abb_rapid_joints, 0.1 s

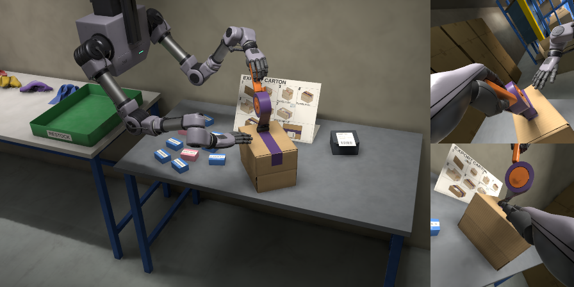R joints 32 2 76 51 -78 -59, 631 -128 962, 16 30 -94, 45 83 34, 30, tips 56 104 74, 30 143 97, 5 153 102, -20 145 98, -44 123 85. L joints 39 2 104 43 -91 -26, 630 139 1189, 28 -31 -91, -61 68 -42, 16, tips 15 -37 124, 22 -68 125, 5 -68 125, -12 -60 122, -31 -61 109. Torso joints 541. Base. Camera 1409 -1553 2043, -43 73 -54, 88 47 -7
T_ROB_R: MoveAbsJ [32.1,2.1,75.8,51.2,-78.2,-59.1], vmax, fine, tool0;
T_ROB_R: g_MoveTo 29.6;
T_ROB_R: Set_thumb [55.9,103.7,74.4];
T_ROB_R: Set_index [30.3,143.2,96.9];
T_ROB_R: Set_middle [5.0,153.4,101.8];
T_ROB_R: Set_ring [-20.1,144.7,97.8];
T_ROB_R: Set_little [-44.4,122.5,84.9];
T_ROB_L: MoveAbsJ [39.3,1.9,104.1,42.9,-91.5,-25.8], vmax, fine, tool0;
T_ROB_L: g_MoveTo 16.2;
T_ROB_L: Set_thumb [15.4,-36.6,123.5];
T_ROB_L: Set_index [22.3,-67.7,125.3];
T_ROB_L: Set_middle [5.0,-68.0,124.6];
T_ROB_L: Set_ring [-11.9,-60.2,121.7];
T_ROB_L: Set_little [-31.1,-61.5,109.1];
Set_torso [541.2];
Set_base [0.0,0.0,0.0];

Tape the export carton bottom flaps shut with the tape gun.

T_ROB_R: MoveAbsJ [35.5,-0.1,67.9,49.7,-74.7,-62.3], vmax, fine, tool0;
T_ROB_R: Set_thumb [56.1,103.9,74.9];
T_ROB_R: Set_index [30.7,142.7,97.3];
T_ROB_R: Set_middle [5.0,153.0,102.5];
T_ROB_R: Set_ring [-19.7,144.5,98.1];
T_ROB_R: Set_little [-44.6,122.4,85.0];
T_ROB_L: MoveAbsJ [36.4,5.6,107.1,46.7,-90.9,-24.4], vmax, fine, tool0;
T_ROB_L: g_MoveTo 0.9;
T_ROB_L: Set_thumb [20.7,-68.8,106.8];
T_ROB_L: Set_index [20.2,-44.6,117.3];
T_ROB_L: Set_middle [5.0,-55.0,120.3];
T_ROB_L: Set_ring [-12.0,-59.5,121.7];
T_ROB_L: Set_little [-31.2,-60.9,109.1];
Set_base [0.0,-0.1,0.0];
